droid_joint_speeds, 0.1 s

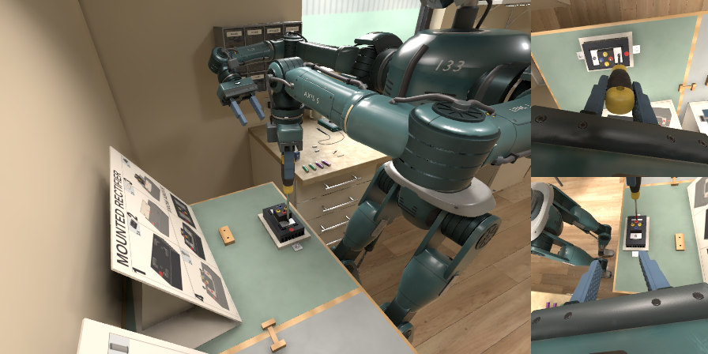R joints 112 72 -112 94 -36 85 -87, 406 -285 265, -19 70 -68, 97 26 -1, 54. L joints 92 6 -84 90 91 -97 66, 409 -53 214, 0 1 -100, 32 95 1, 32. Torso joints 421. Base. Camera 647 416 528, -31 -79 -54, -92 39 -5

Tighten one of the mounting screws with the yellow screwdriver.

[0.00, 0.00, 0.00, 0.00, 0.00, 0.00, 0.00, 0.51, -0.04, 0.01, 0.04, 0.01, -0.06, -0.04, -1.98, 0.99, -0.002, 0.000, 0.000, 0.00]
